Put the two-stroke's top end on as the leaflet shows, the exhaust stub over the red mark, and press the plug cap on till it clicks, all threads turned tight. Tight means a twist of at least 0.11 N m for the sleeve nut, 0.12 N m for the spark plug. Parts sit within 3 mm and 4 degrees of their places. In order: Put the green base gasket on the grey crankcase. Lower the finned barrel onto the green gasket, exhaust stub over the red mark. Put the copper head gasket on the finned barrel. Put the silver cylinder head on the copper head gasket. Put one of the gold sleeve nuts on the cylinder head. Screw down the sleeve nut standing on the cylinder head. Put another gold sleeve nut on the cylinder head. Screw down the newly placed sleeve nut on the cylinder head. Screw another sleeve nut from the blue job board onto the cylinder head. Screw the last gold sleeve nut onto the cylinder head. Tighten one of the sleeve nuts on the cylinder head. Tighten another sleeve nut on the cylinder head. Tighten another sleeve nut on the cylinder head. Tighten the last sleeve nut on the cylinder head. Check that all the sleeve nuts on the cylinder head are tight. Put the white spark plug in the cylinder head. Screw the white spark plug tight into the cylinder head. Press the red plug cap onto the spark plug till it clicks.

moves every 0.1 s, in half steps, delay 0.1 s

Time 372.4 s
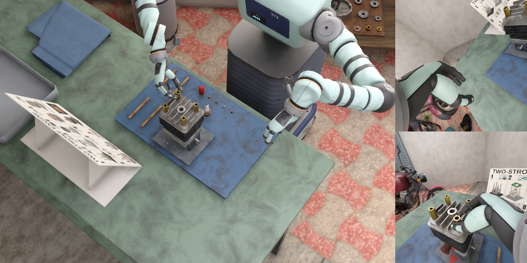C561 R476873492566564460448501415005t513527605i513552605m505537562e446830601 L550862445500600500574500567034t513484604i517437605m504437605e632853474

Rt500502500i500499500
Rt501514495i502487495m500500499
Rt503526489i504477489m500500497
Rt504532484i506471484
Rm500500497
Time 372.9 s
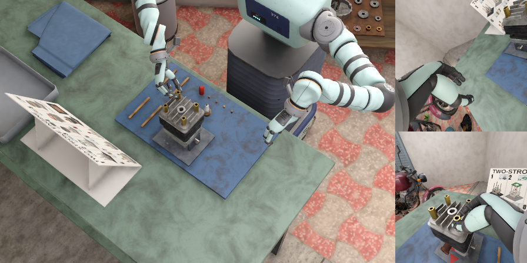C561 R476873492566564460448501415002t513529604i514549605m505537560e446830601 L550862445500600500574500567034t513484604i517437605m504437605e632853474

R500496504m500500497
hold
Rm500500497
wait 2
Rm500500498
hold
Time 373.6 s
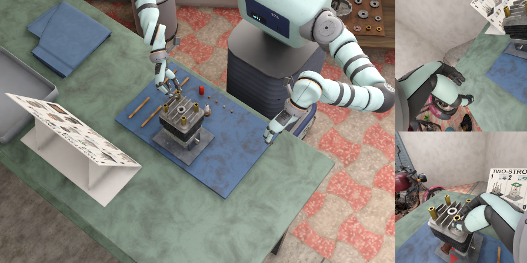C561 R476873492566564460448501415001t513529604i513549605m505537554e446830601 L550862445500600500574500567034t513484604i517437605m504437605e632853474

hold
R500498504500512502500
R502498508502524502500
R504500508502528500500e516472496
R504500508500532498500e490516502
